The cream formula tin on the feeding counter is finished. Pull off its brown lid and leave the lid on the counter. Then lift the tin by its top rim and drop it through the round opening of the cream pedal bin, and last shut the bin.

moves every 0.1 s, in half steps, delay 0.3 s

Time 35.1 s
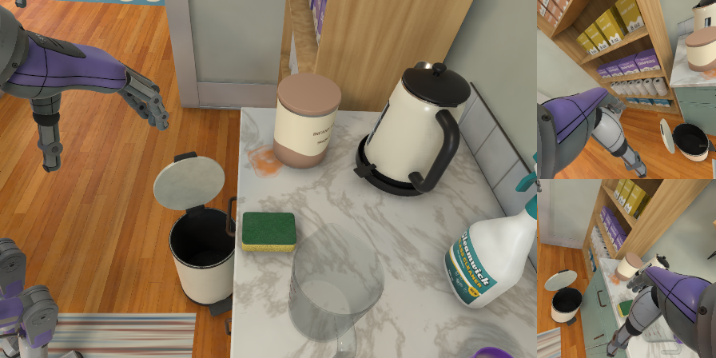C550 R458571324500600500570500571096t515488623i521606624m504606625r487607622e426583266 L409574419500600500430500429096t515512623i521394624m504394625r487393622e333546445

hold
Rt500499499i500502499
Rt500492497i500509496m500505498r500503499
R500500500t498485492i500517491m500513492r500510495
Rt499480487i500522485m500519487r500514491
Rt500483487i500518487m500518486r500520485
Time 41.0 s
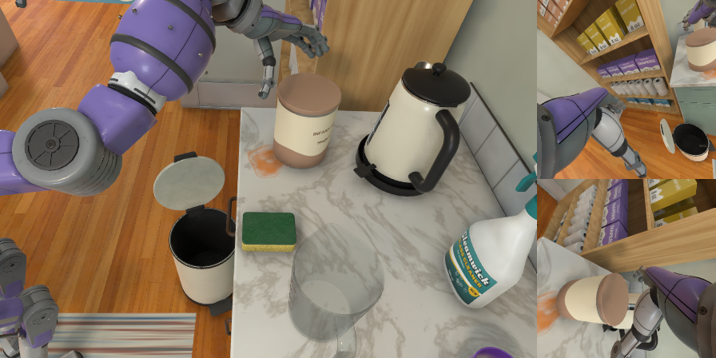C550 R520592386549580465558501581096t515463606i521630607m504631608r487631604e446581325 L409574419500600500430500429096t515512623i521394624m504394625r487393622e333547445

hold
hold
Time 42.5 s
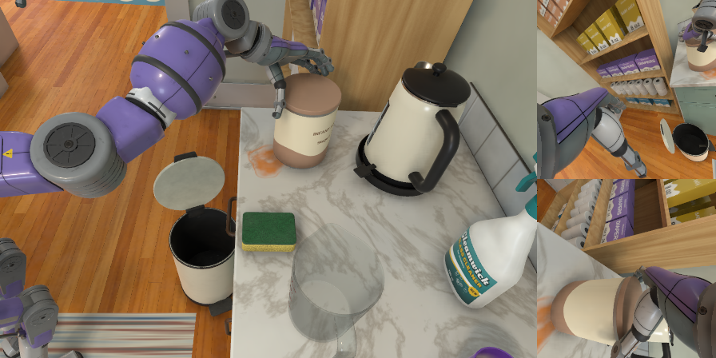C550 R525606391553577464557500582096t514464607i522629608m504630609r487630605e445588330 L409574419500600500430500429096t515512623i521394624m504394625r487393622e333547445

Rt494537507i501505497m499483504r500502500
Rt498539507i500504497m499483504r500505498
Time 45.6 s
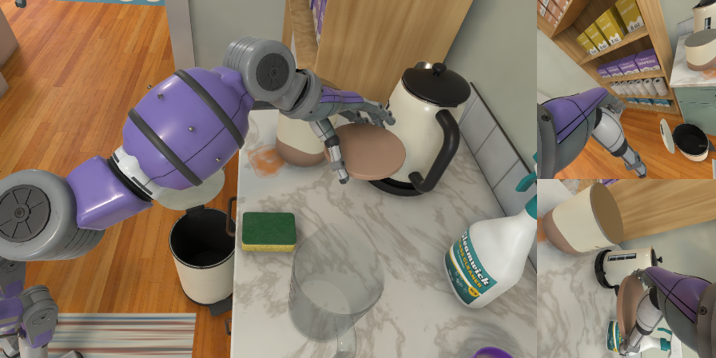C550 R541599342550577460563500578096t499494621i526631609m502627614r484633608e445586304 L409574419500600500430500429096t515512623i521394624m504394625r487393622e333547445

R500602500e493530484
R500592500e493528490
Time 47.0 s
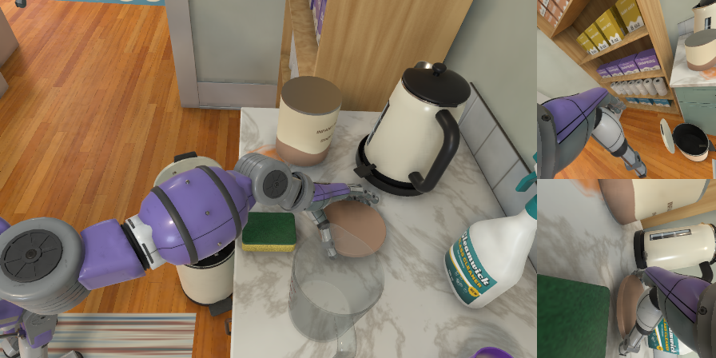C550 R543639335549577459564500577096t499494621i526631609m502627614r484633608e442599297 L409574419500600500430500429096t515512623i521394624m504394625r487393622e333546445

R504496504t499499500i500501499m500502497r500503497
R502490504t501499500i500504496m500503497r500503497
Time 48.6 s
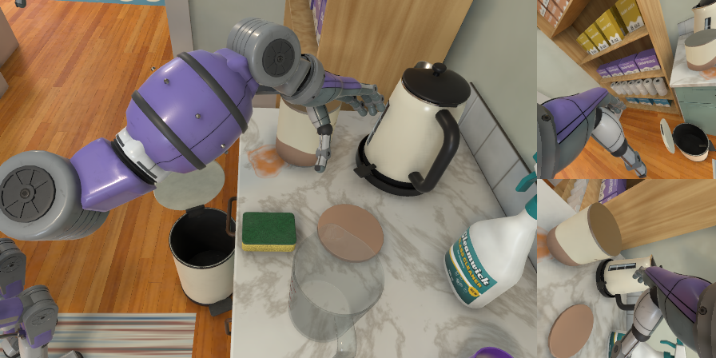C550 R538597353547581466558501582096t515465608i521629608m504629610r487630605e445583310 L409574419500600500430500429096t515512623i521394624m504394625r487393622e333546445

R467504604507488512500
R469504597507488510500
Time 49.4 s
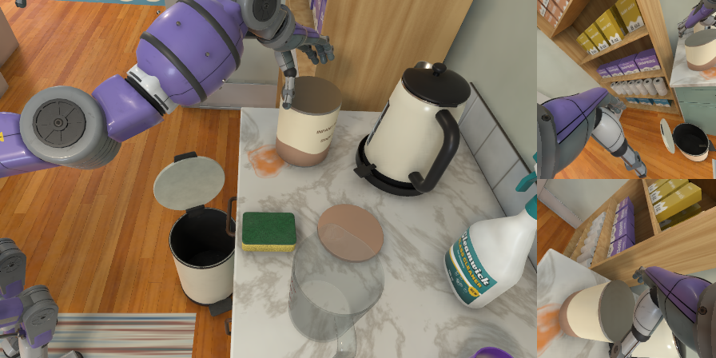C550 R525599392539590481544500590096t515465608i521629608m504629610r487630605e444580334 L409574419500600500430500429096t515512623i521394624m504394625r487393622e333546445

hold
R502522498t500499498i500501499m500501498r500501499
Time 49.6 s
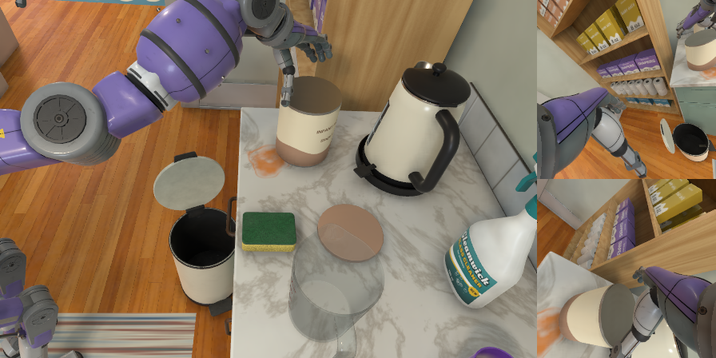C550 R525599392539590481544500590096t515465608i521629608m504629610r487630605e444580336 L409574419500600500430500429096t515512623i521394624m504394625r487393622e333546445

R502544494e505526476
R504556492e507528476
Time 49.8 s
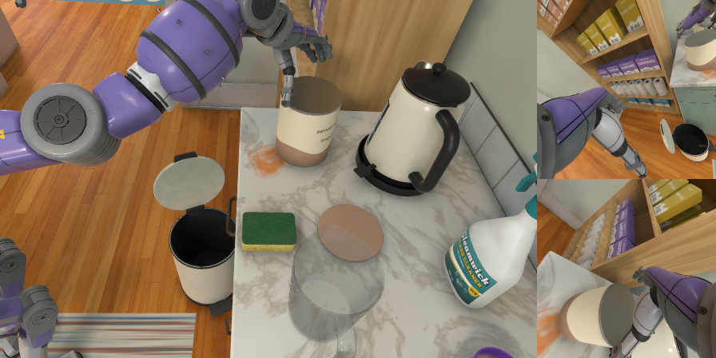C550 R525599392539590481544500590096t515465608i521629608m504629610r487630605e444580336 L409574419500600500430500429096t515512623i521394624m504394625r487393622e333546445

R502550494
R500532498
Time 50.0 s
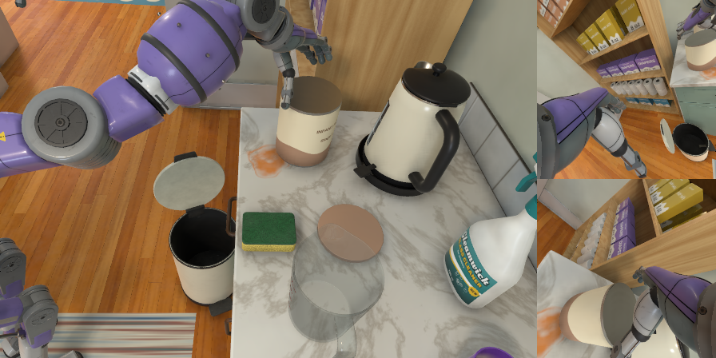C550 R525603392540590480544500590096t515464606i521629607m504630608r487630605e445582334 L409574419500600500430500429096t515512623i521394624m504394625r487393622e333547445

hold
hold
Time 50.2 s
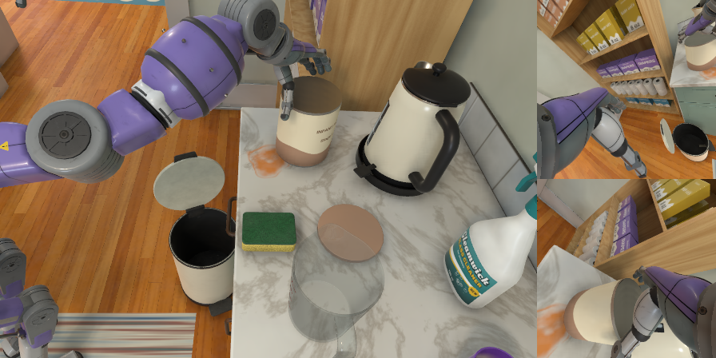C550 R526607391540590480544500590096t515464606i522630607m504630608r487631604e445584332 L410574419500600500430500429096t515512623i521394624m504394625r487393622e333547445

hold
Rt487508507i502494506m500495507r499495506
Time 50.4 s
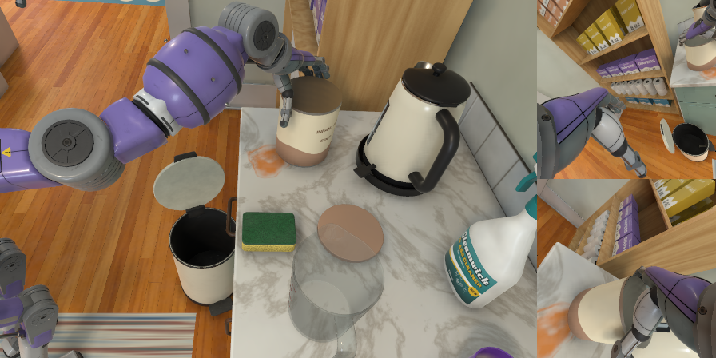C550 R526610391540590481544500590096t515464606i522630607m504630608r487631604e445586331 L409574419500600500430500429096t515512623i521394624m504394625r487393622e333547445

Rt488518513m500492507r499489508
Rt489522514i502496505m499489507r498484508
Rt493523510i501501500m499486506r498484507
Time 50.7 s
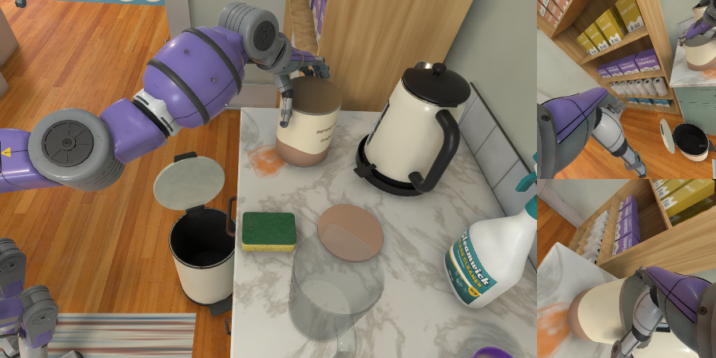C550 R526610391540590481544500590096t515464606i522630607m504630608r487631604e445586331 L409574419500600500430500429096t515512623i521394624m504394625r487393622e333546445

Rt496532508i501502500m499486505r500494506
Rt496539506i501502499m500485505r502493506
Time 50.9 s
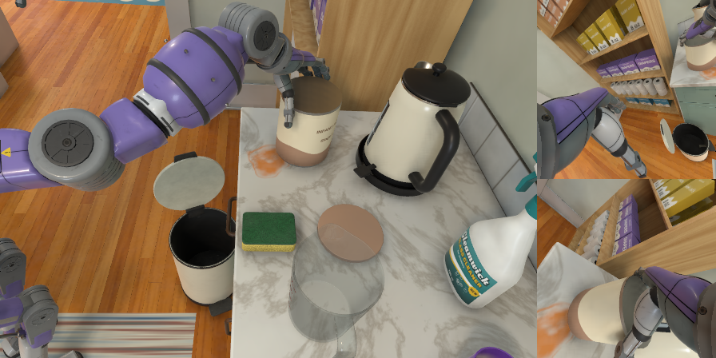C550 R526610391539590481544500590096t506471612i523626611m504627613r486626609e445586331 L409574419500600500430500429096t515512623i521394624m504394625r487393622e333546445

Rt497544504i501503498m500483504
Rt498544501i500505496m500482504
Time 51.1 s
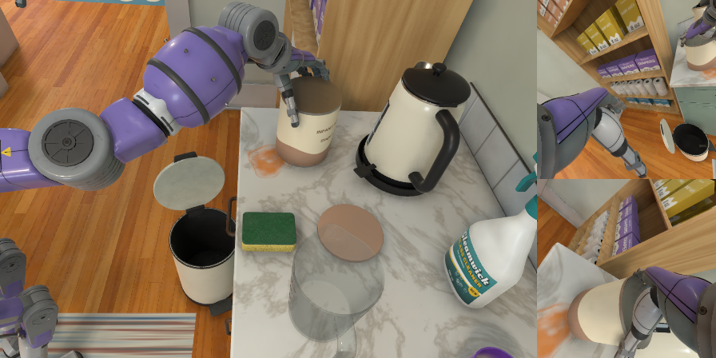C550 R526610391540590481544500590096t502481618i524626612m503621615r485620611e445586331 L409574419500600500430500429096t515512623i521394624m504394625r487393622e333546445

Rt502541501i500504497r502489505
Rt503536502r502487506
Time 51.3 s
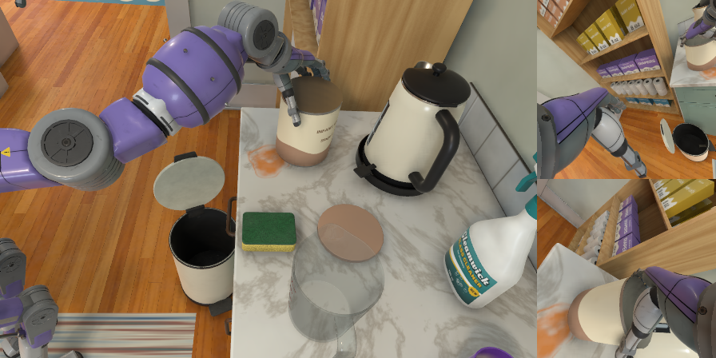C550 R525610391540590481544500590096t501491621i525628611m503623616r485624612e445586331 L409574419500600500430500429096t515512623i521394624m504394625r487393622e333546445

Rt503533502i500501500m500479505
hold
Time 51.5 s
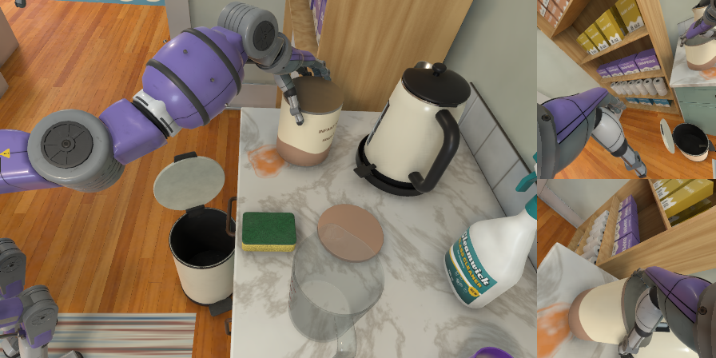C550 R526610391540590481544500590096t500496621i525630610m503624616r485625612e445586331 L409574419500600500430500429096t515512623i521394624m504394625r487393622e333546445

hold
R500498502
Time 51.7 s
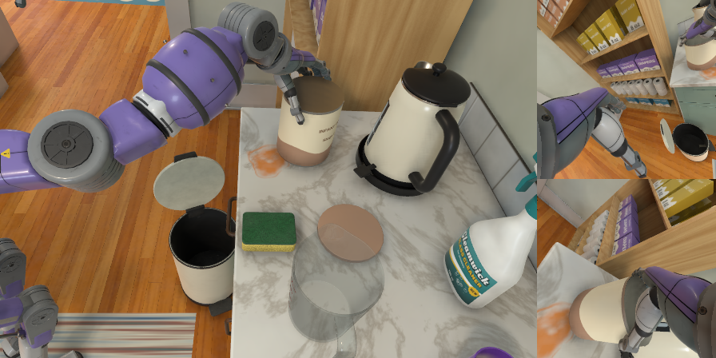C550 R526610391540590481544500590096t500498622i525632608m503624615r485626611e445586331 L409574419500600500430500429096t515512623i521394624m504394625r487393622e333546445

R502494502
R502490502i500498501
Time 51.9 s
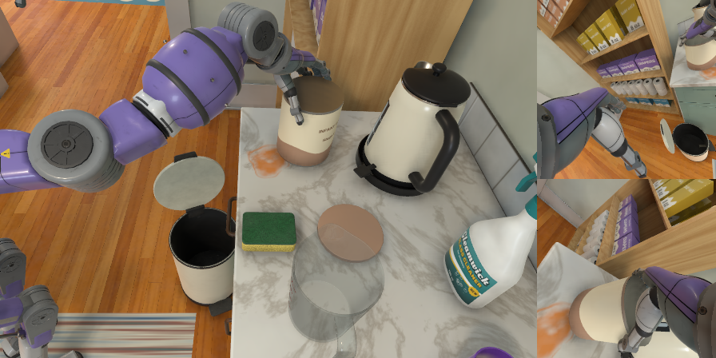C550 R526610391540590481544500590096t501497622i525633608m503624615r485625611e445586331 L409574419500600500430500429096t515512623i521394624m504394625r487393622e333546445

R500484502t499534501i500499500
R498480502
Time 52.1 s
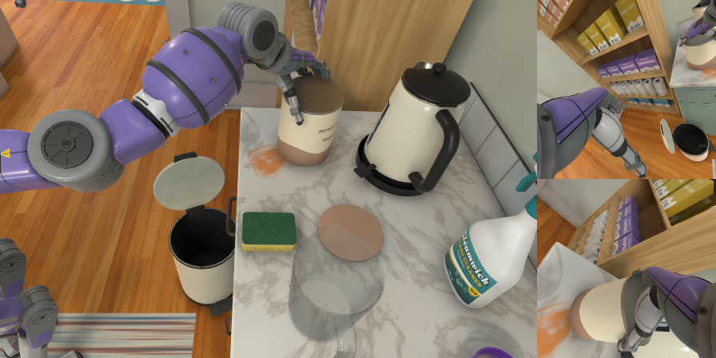C550 R526610391540590481544500590096t502497622i525634607m503625615r485626611e445586331 L409574419500600500430500429096t515512623i521394624m504394625r487393622e333546445

R498474502t497533501i499500500m500477505
R498470502
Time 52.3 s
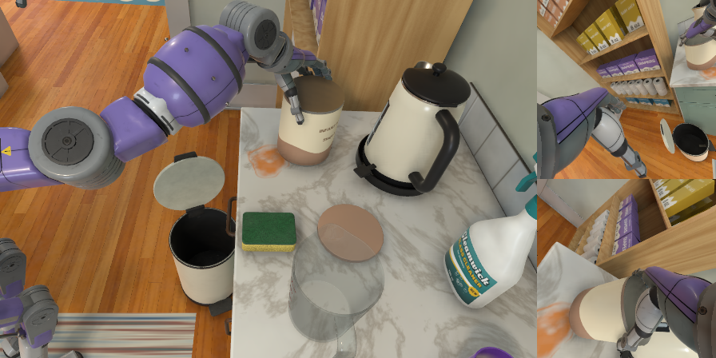C550 R526609391539590480544501590096t503498623i525632608m503625615r485626611e445585332 L410574419500600500430500429096t515512623i521394624m504394625r487393622e333547445

R496464502
R496462502
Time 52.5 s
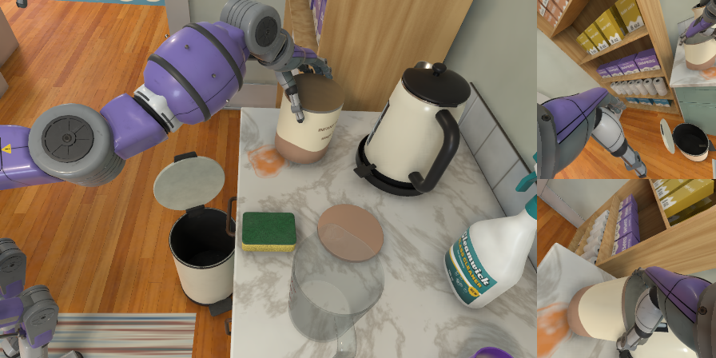C550 R526608391539590480544501590096t503498623i525633608m504626615r485626611e445584332 L410574419500600500430500429096t515512623i521394624m504394625r487393622e333546445

R496464500502500498500
R498470500
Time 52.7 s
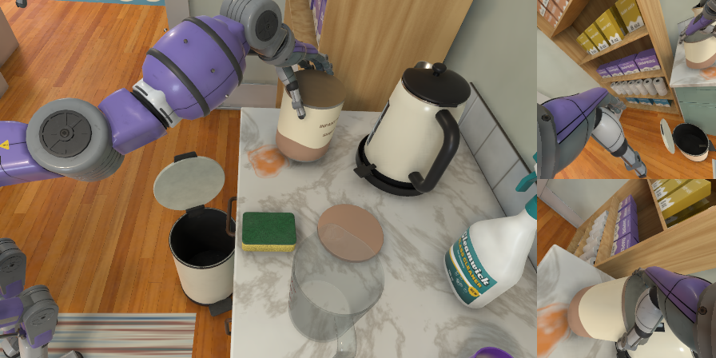C550 R526606391539590480544501590096t502498623i524633608m504625615r485626611e445584333 L410574419500600500430500429096t515512623i521394624m504394625r487393622e333546445

R500472500
R498480500
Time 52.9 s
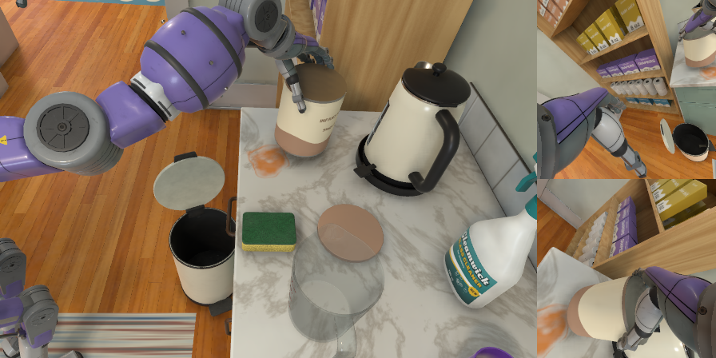C550 R526602391539590480544501590096t502498623i524633608m504625615r485626611e444582334 L410574419500600500430500429096t515512623i521394624m504394625r487393622e333546445

hold
hold
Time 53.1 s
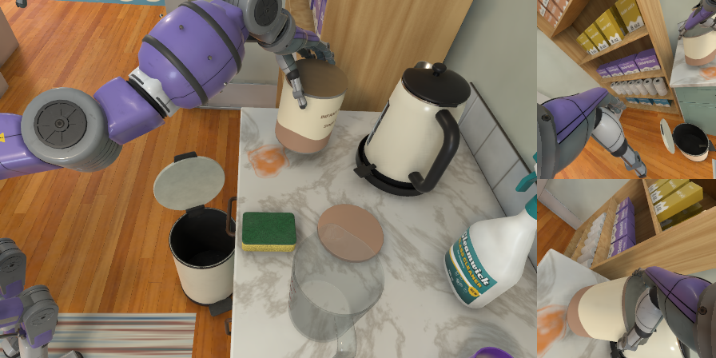C550 R526600391539590481544500590096t502498623i524633608m504625615r485626611e444580334 L410574419500600500430500429096t515512623i521394624m504394625r487393622e333546445

hold
R492494504
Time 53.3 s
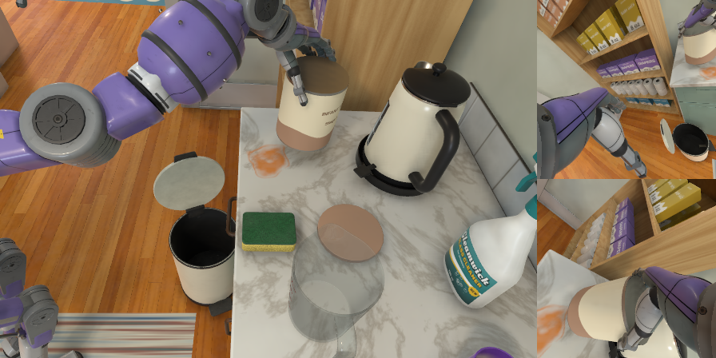C550 R526599391539590481544500590096t502498623i524633608m504625615r485626611e444579335 L410574419500600500430500429096t515512623i521394624m504394625r487393622e333546445

R484494505
R474494509
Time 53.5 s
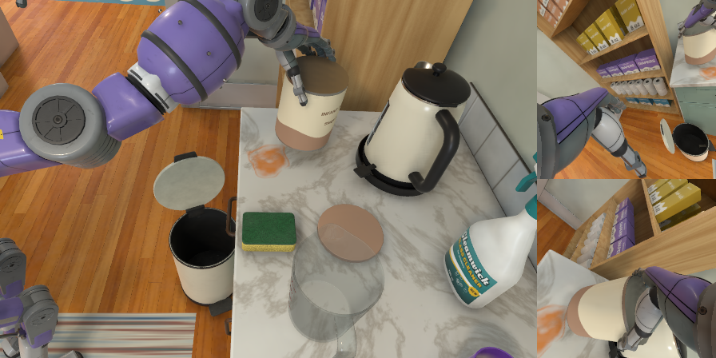C550 R526599391539590481544500590096t502498623i524633608m504625615r485626611e444579335 L410574419500600500430500429096t515512623i521394624m504394625r487393622e333546445

R468494508
R459494512
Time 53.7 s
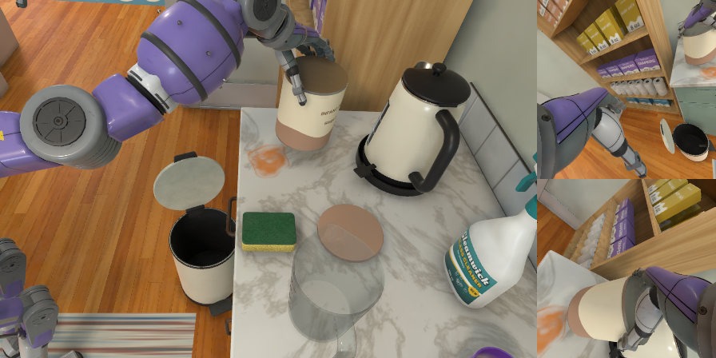C550 R525599391539590481544500590096t502498623i524633608m504625615r485626611e444580334 L410574419500600500430500429096t515512623i521394624m504394625r487393622e333546445

R453492514
R445494517
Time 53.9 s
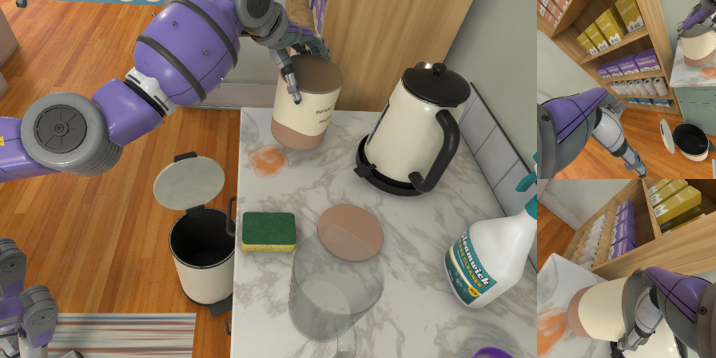C550 R521599393539590481544500590096t502498623i524633608m504625615r485626611e445582331 L410574419500600500430500429096t515512623i521394624m504394625r487393622e333546445

R439494519
R429494523e503504482
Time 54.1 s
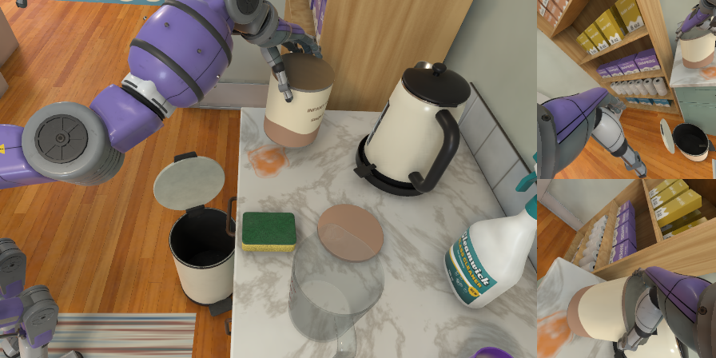C550 R517599394540590481544500590096t502498622i524633608m504625615r485626611e445583329 L410574419500600500430500429096t515512623i521394624m504394625r487393622e333547445

R423494526
R417492528
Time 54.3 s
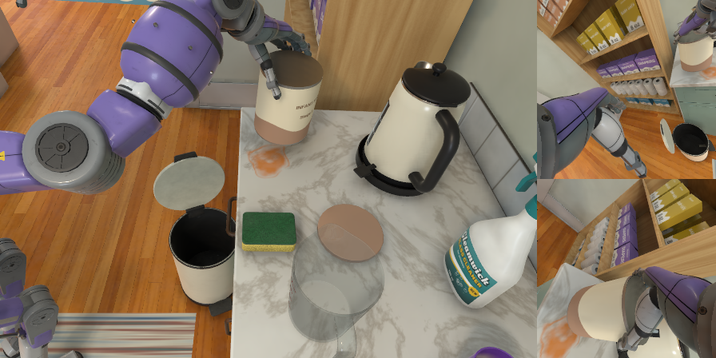C550 R512599395540590481544500590096t502498623i524633608m504625615r485626611e446584328 L410574419500600500430500429096t515512623i521394624m504394625r487393622e333547445

R408494530
R404494529
